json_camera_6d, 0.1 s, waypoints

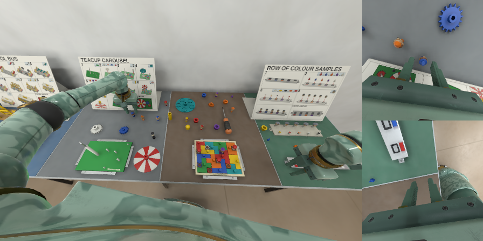R 447 195 485, 0 60 80, -2 80 -60, 26. L -290 -54 712, -1 61 79, -100 3 -4, 40. Base. Camera 585, 0 -60 -80
{"right": {"position": [0.447, 0.195, 0.485], "rotation": [1.000, 0.019, -0.013, -0.023, 0.803, -0.596], "gripper": 0.026}, "left": {"position": [-0.290, -0.054, 0.712], "rotation": [0.053, 0.790, -0.611, -0.999, 0.033, -0.043], "gripper": 0.040}, "base": [0.000, 0.000, 0.000]}

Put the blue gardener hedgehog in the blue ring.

{"right": {"position": [0.446, 0.195, 0.485], "rotation": [1.000, 0.019, -0.013, -0.023, 0.803, -0.596], "gripper": 0.026}, "left": {"position": [-0.290, -0.048, 0.719], "rotation": [0.109, 0.789, -0.604, -0.994, 0.079, -0.076], "gripper": 0.040}, "base": [0.000, 0.000, 0.000]}
